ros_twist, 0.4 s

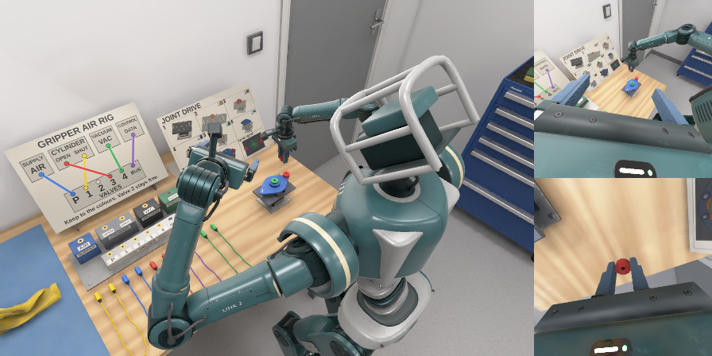R 577 -183 854, 1 -1 -100, 99 -15 1, 25. L 317 238 1285, 57 -70 -43, -81 -54 -21, 110. Base. Camera -188 565 1818, 53 -46 -71, -64 -77 2

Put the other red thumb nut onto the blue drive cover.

right_twist: {linear: {x: -0.095, y: 0.167, z: 0.116}, angular: {x: 0.01, y: 0.02, z: 0.48}}
right_gripper: {position: 0.001}
left_twist: {linear: {x: 0.000, y: 0.000, z: 0.000}, angular: {x: 0.00, y: 0.00, z: 0.00}}
left_gripper: {position: 0.110}
cmd_vel: {linear: {x: 0.000, y: 0.000}, angular: {z: 0.000}}
